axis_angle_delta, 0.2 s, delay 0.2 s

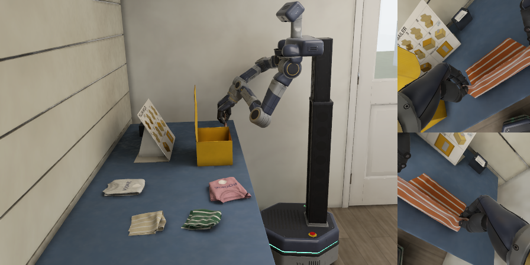R 467 -194 99, -5 4 -100, 99 16 -4, 0, tips 13 41 125, 21 51 126, 3 51 126, -13 47 122, -28 49 109. L 446 5 111, -5 0 -100, -100 -6 5, 0, tips 15 -45 122, 22 -56 125, 4 -57 124, -12 -53 122, -27 -56 109. Base. Camera 260 2282 728, 15 -95 -29, -99 -14 -4

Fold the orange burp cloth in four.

right position: 2.7 0.1 -0.9; rotation: -0.26 0.96 -0.07 6.6; thumb: 0.4 1.5 -0.5; index: -0.1 -1.0 -0.4; middle: 0.1 -0.5 -0.1; ring: 0.0 0.0 0.0
left position: 3.1 0.2 -1.0; rotation: -0.09 1.00 0.02 6.5; thumb: 0.1 -0.5 -0.2; index: -0.1 0.4 -0.2; middle: 0.0 0.0 0.0; ring: 0.0 0.0 0.0; little: 0.0 -0.1 0.0
